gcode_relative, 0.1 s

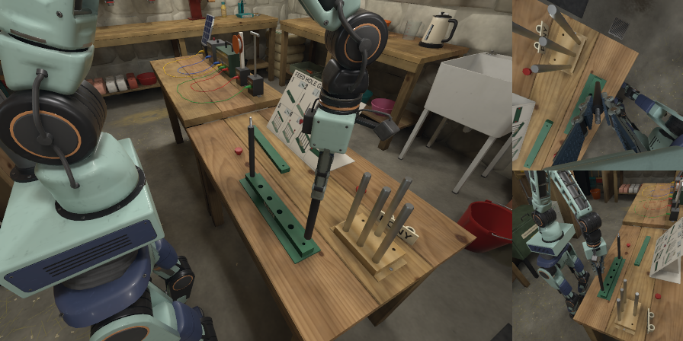R 417 -171 268, 0 0 -100, -80 -60 0, 19. Base. Camera 124 -415 621, 37 66 -65, 86 -50 -1

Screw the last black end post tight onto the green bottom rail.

G91 G1 X-2.4 Y5.8 Z-5.0 A-0.2 B-0.1 C2.0 S0.0
